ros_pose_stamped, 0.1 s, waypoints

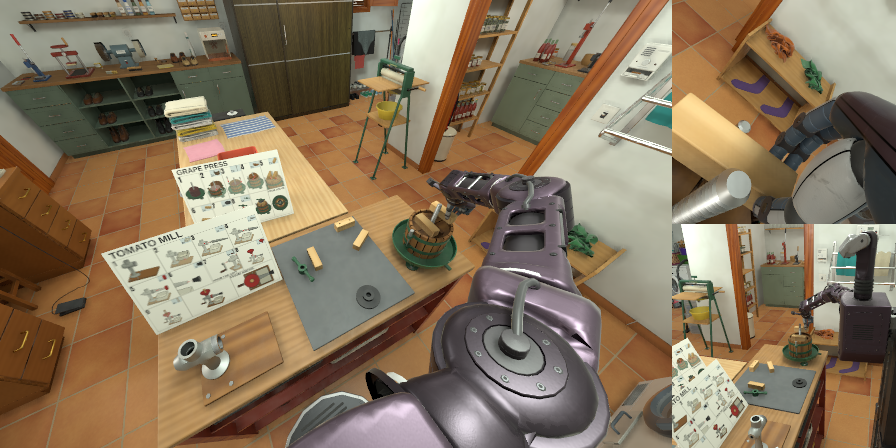R 354 -689 1056, 1 0 -100, -8 -100 0, 25, tips 12 20 104, 20 57 105, 5 57 105, -8 36 47, -18 35 43. Base. Camera 116 -49 1612, 56 -37 -74, -55 -83 0
pose: {position: {x: 0.3544, y: -0.6886, z: 1.0563}, orientation: {x: 0.999, y: -0.041, z: 0.003, w: 0.001}}
gripper: {position: 0.0246}
thumb: {thumb_x: 0.0122, thumb_y: 0.0200, thumb_z: 0.1041}
index: {index_x: 0.0199, index_y: 0.0570, index_z: 0.1053}
middle: {middle_x: 0.0052, middle_y: 0.0574, middle_z: 0.1049}
ring: {ring_x: -0.0082, ring_y: 0.0361, ring_z: 0.0469}
little: {little_x: -0.0184, little_y: 0.0349, little_z: 0.0430}
base: {forward: 0.0000, left: 0.0000, turn_left: 0.000}

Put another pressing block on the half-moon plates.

pose: {position: {x: 0.3540, y: -0.6842, z: 1.0462}, orientation: {x: 0.999, y: -0.046, z: 0.003, w: 0.001}}
gripper: {position: 0.0104}
thumb: {thumb_x: 0.0143, thumb_y: 0.0415, thumb_z: 0.0971}
index: {index_x: 0.0181, index_y: 0.0451, index_z: 0.1022}
middle: {middle_x: 0.0047, middle_y: 0.0465, middle_z: 0.1009}
ring: {ring_x: -0.0083, ring_y: 0.0358, ring_z: 0.0470}
little: {little_x: -0.0178, little_y: 0.0340, little_z: 0.0440}
base: {forward: 0.0001, left: 0.0002, turn_left: 0.000}
